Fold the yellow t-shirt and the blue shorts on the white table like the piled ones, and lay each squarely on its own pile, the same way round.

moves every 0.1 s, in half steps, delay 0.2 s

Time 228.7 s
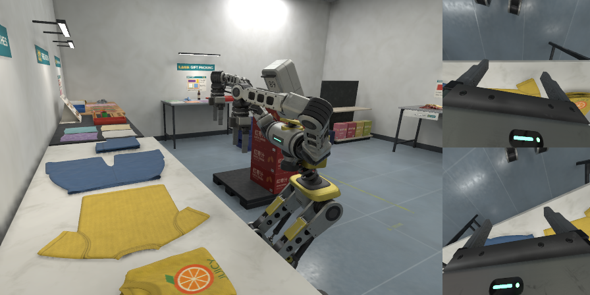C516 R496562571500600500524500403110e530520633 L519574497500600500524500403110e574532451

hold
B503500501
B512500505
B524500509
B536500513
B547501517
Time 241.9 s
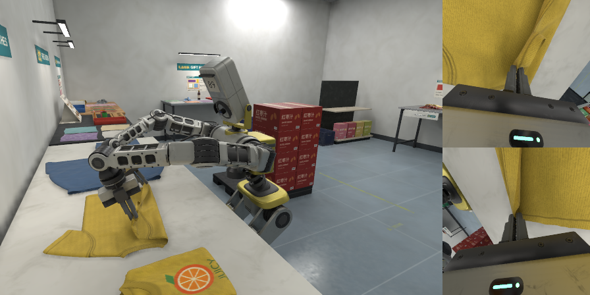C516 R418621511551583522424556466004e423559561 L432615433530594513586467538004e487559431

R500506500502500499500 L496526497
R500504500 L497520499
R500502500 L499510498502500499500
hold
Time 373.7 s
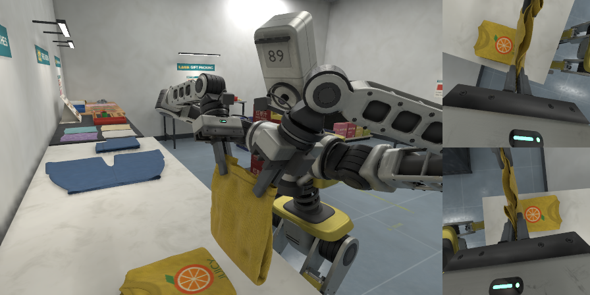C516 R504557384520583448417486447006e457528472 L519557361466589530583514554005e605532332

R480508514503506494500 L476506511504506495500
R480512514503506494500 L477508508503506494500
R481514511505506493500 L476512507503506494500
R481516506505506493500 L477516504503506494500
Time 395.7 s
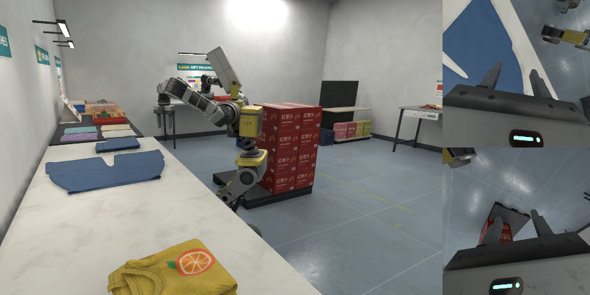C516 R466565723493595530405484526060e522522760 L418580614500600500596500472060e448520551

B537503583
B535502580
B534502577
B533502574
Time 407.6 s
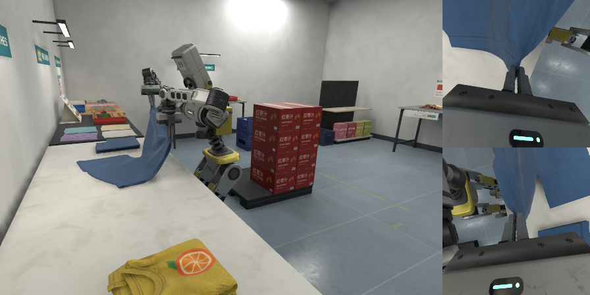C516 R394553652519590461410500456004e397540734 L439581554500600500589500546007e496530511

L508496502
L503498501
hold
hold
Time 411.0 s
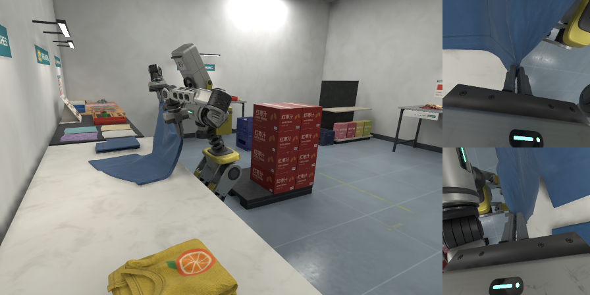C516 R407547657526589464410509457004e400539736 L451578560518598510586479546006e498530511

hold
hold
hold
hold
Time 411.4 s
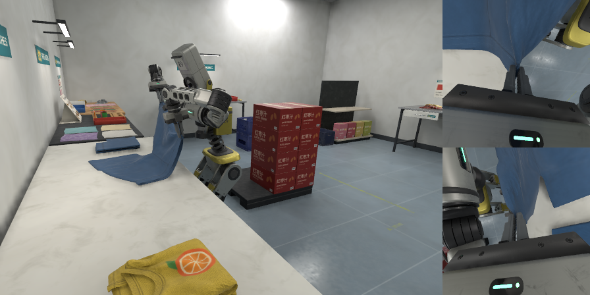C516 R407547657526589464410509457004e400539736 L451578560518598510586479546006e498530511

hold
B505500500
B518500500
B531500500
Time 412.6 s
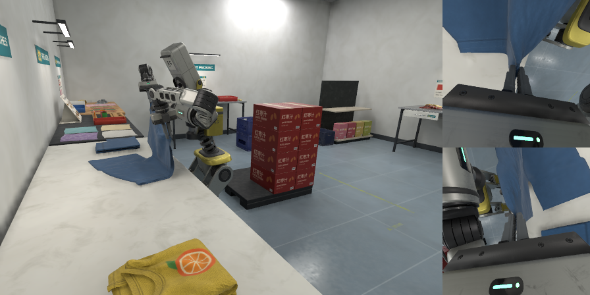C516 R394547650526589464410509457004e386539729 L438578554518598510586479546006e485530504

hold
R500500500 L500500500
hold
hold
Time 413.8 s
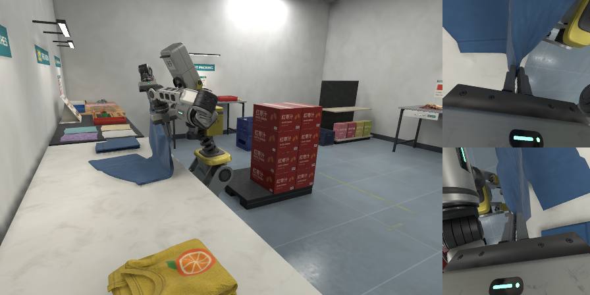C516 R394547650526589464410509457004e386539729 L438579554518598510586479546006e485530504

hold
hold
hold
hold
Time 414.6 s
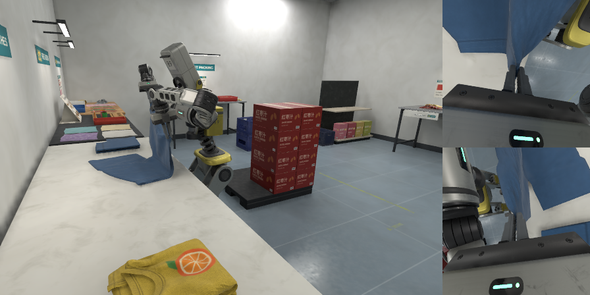C516 R394547650526589464410509457004e386539729 L438579554518598510586479546006e485530504

hold
hold
hold
hold
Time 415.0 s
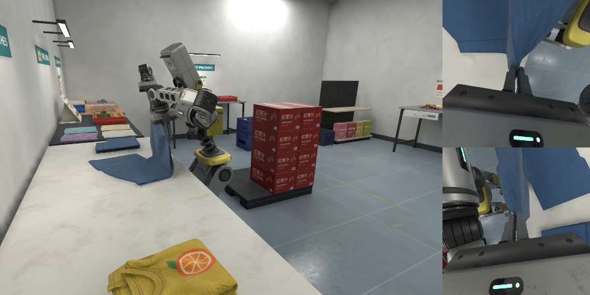C516 R394547650526589464410509457004e386539729 L438579554518598510586479546006e485530504

hold
R489504492503498496500 L498504497501498497500
R478510485505496493500 L499508494503496494500
R470514480506494490500 L497512490505496493500
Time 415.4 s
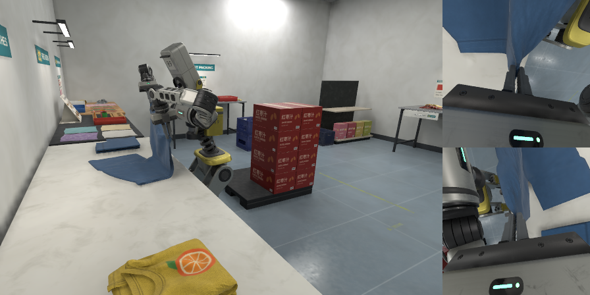C516 R394547650526589464410509456004e386539729 L438579554518598510586479546006e485530504

R469514478507494487500 L497512490505494493500
R466514476507492487500 L495514491505494493500
R465518474508492486500 L492516491504494491500
R462520473508492486500 L492516491504494491500
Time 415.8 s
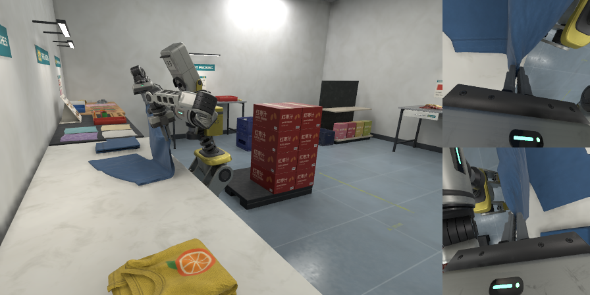C516 R388550646536588469414519453004e382537725 L437581552523596514583473549006e484532503

R461522472508492486500 L492516491506494490500
R460524470510494485500 L490518490508494489500
R457526469512496484500e471490452 L487520489508496486500
R457530469511494482500e471492448 L487520489510496485500
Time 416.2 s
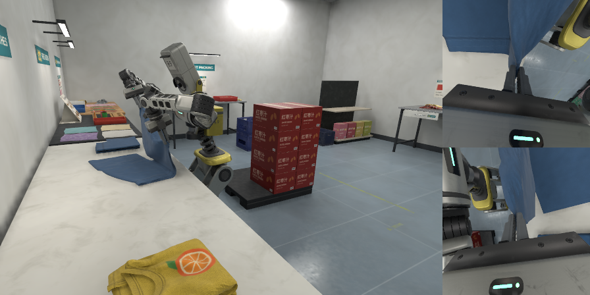C516 R379555640547586477419531449004e376535717 L436585550530594519578465551006e482533503

R456532467511494482500 L485520490510496485500
R454536466512496484500 L484522488510496485500
R453540465511496487500 L480524486510496485500
R452542463508496489500 L479526484510498485500
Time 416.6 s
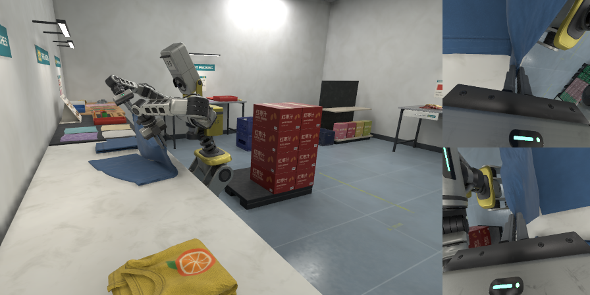C516 R370561633558580487426545449004e369534705 L432589547539588527572453550006e477535502

R450544464507498492500 L479526484512498484500
R448548465507498492500 L479526484512498484500
R450550464507498492500 L477528483510498485500
R452550463503498496500e487518432 L477528483509500488500e460510506
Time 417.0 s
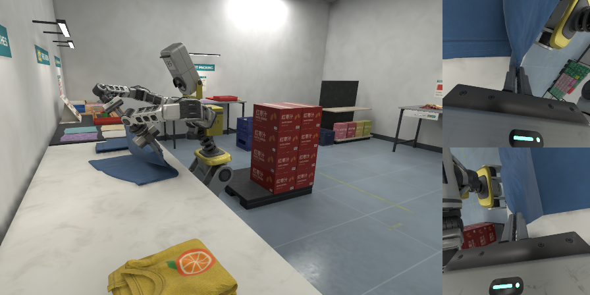C516 R359571625565576493432554451004e362537691 L428595544548580535565440547006e470538502

R452552463499500503500 L479528484508500489500e463510507
R453552465495500507500 L479528484507500492500e464514506
R454552466492500511500 L479530484505500493500
R455552468491500512500 L479530484504500495500
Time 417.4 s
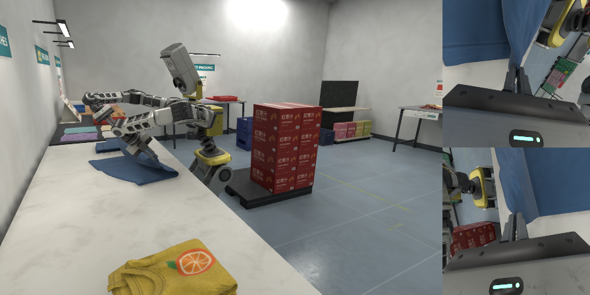C516 R348582617567574494433556451004e359542676 L423601541555573540559431543006e461541503

R457552469491500512500 L480530486504500495500
R461552472492500511500 L480528486504500495500
R465552474492500511500 L483526487503500494500
R467552475492500514500 L484526488501500497500
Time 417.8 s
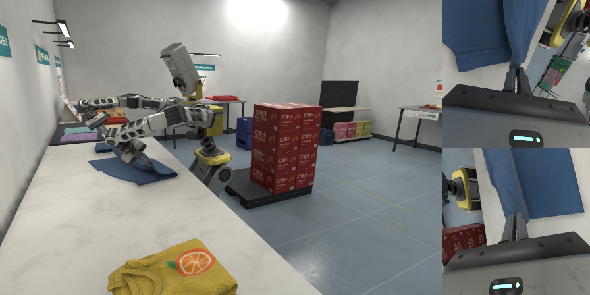C516 R340592611561578490430548448004e358547667 L419607538558569543556428541006e455545505

R468552477490500515500 L484526488498500501500
R472550479488500516500 L484524488497500504500
R474548482490500515500 L487522489
R478544485490500515500 L489520492499500503500
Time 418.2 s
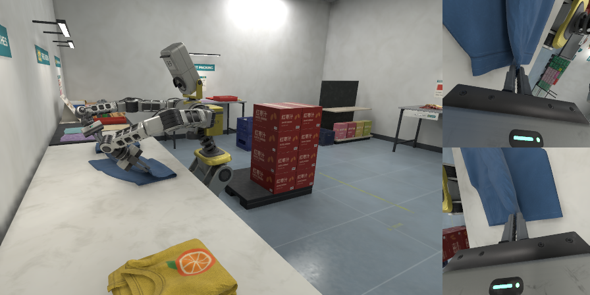C516 R332605605553584484425537445004e359553660 L415613535559568544554426540006e450548506

R480540486491500512500 L491520492497500504500
R484536488492502509500 L492516493
R487532489493502508500 L493514495497500502500
R489528492495500507500 L494512497
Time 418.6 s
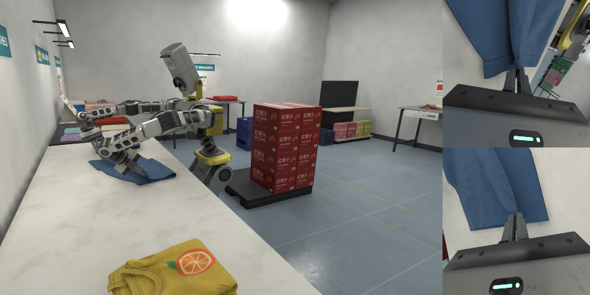C516 R327614602545587478422526442004e359557659 L413617533558570543556428541006e448551507

R492524493495500507500 L495512496497500504500
R493522495497500506500 L495510496
R495518498497500504500 L498508497
R496510497499500503500
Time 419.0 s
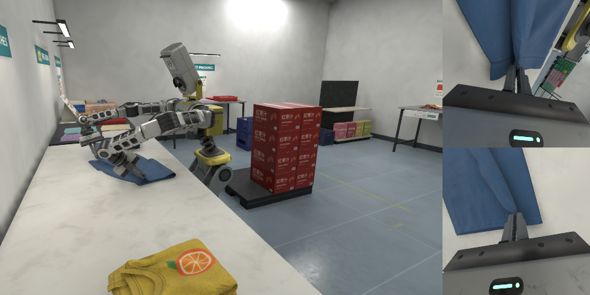C516 R325620600540588475421519442004e359560659 L411620532556571541557430543006e446552508

L500502500498500501500
R500500500
hold
hold
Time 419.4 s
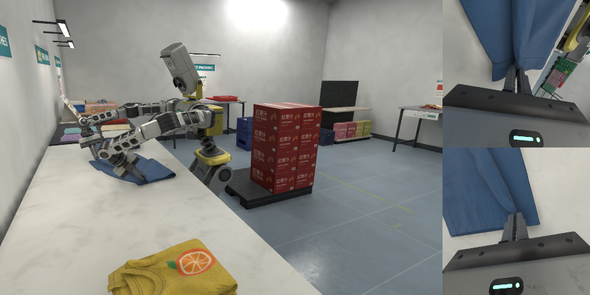C516 R325622600539589474421518442004e359561659 L411621532556572541558431543006e446552508

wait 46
R500500500498500501540 L499498498497500504540
R500498500497500504540 L497494499493500508540
R498496501496500505540 L497492499491500512532
R499496498496500505513 L497492499490500515500e521476493
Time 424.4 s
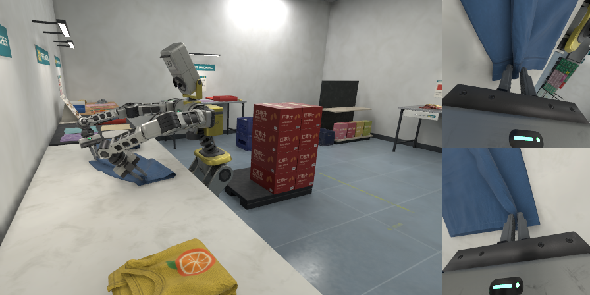C516 R325622600538589474420517442022e359561659 L411621531554574540559432544033e447552507

R499498498496500505500 L498492497488500516500
R499498498497500506500 L496492497488500516500
R498498501496500505500 L499494498490500515500
R500498500496500505500 L497496499492500511500
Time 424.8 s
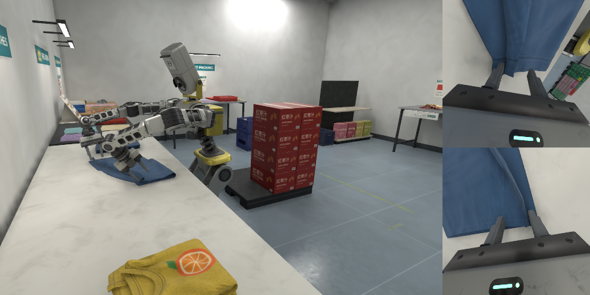C516 R324621600535589471420512441050e358560663 L411619531546582534566443549050e451547506

hold
L500498500
hold
hold
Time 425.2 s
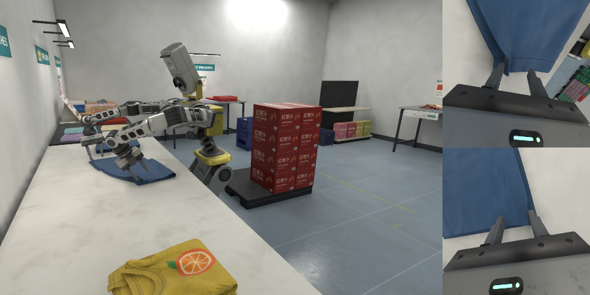C516 R324621600532590469420508441050e358559666 L410618531540587530570450552050e455545505

hold
R495498498500500500510 L496498497499500503510
R491494496499498503500 L490496494496498505500
R490492494 L487494493496498505500
R489490497499498503500 L488492495496498505500
R489490497499498503500 L490490494496498505500
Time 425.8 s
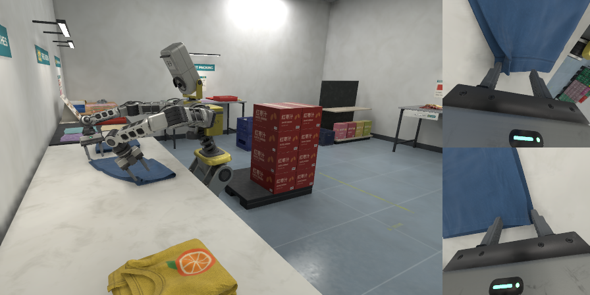C516 R323620599532590469420508441060e358559665 L409618530539587529570452553060e455545505

R491488496498498505500 L490488494495496507500
R494488497498496505500 L493488495495494507500
R496486497498494505500 L497486499493492508500
R500482496500490504500 L497482504492488511500
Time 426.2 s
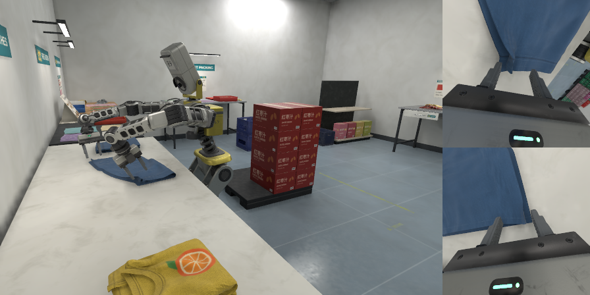C516 R321618599530590469421505439060e358558663 L407616529535590527571456555060e456543505

R506478494502484503500 L494476510492482511500
R509474492503478505500 L495472519491476512500
R512472489501478506500 L493468525492476514500
R515472487501478506500 L493468532490476515500e525478500
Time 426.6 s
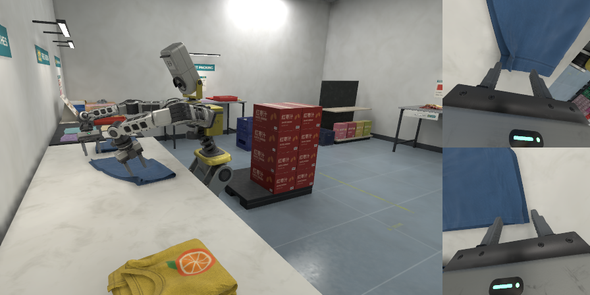C516 R321614598529591471425503433060e358556662 L406612530525593525568464564060e460541504

R516476484503478505500 L491472533492476514500e520476503
R510486490502486503500 L494484522496484509500
R504496495
hold
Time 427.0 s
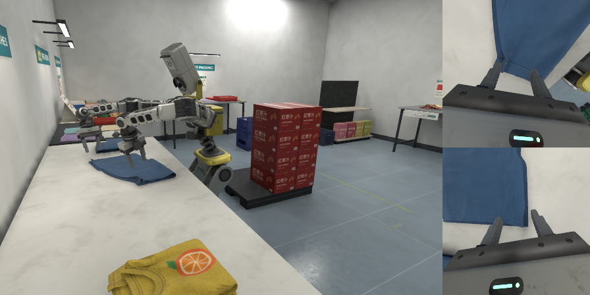C516 R324609595529593477436501423060e359553658 L405606536513597522560475576060e465536503

hold
R506500494501494502500 L506514483494506501500
R514500488501486502500 L512528468487512505500
R520500482499480503500 L512534464485516506500
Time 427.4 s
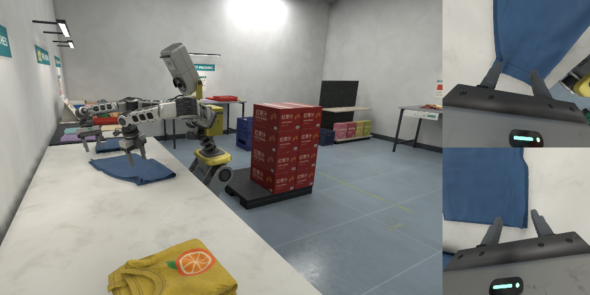C516 R325608594529593478439501421060e359552658 L404604537509597521556477579060e466536503

R521500481500478504500 L509532467485516506500
R523500480500478504500e503490477 L506530474485516506500
R526500476502476503500 L503526477486516508500
R526500476500474504500 L501524481491514508500e510516494
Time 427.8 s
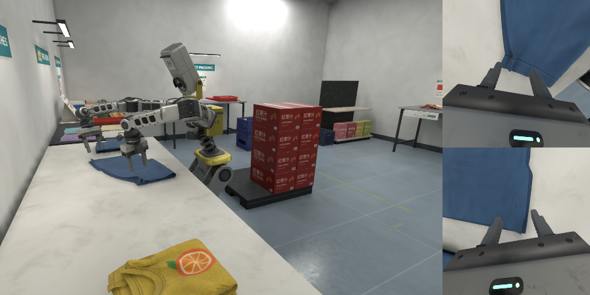C516 R328608591529594483450499413060e360552655 L406611530507599511565488575060e469538502

R527502475500472504500 L498522485492512507500e506522494
R527500475500470504500 L496520489494512506500e503516496
R530500476501468506500 L495516491494512506500e505508497
R530500476501466506500 L494514490494510506500
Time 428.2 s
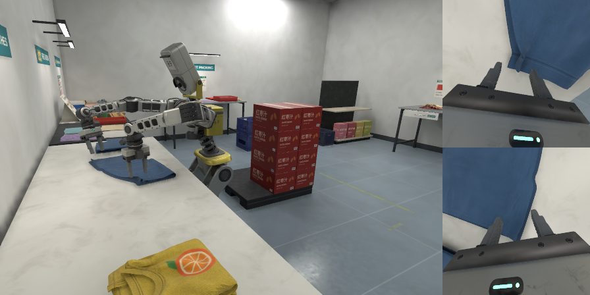C516 R334608586529595489468499405060e361551650 L406616526502600502573497568060e470541501

R530500476501466506500 L492514491494510506500
R528500477501466506500 L487512489497506504500
R528502477500466504500 L485510490499504503500
R528502480500464504500 L482508489499502503500
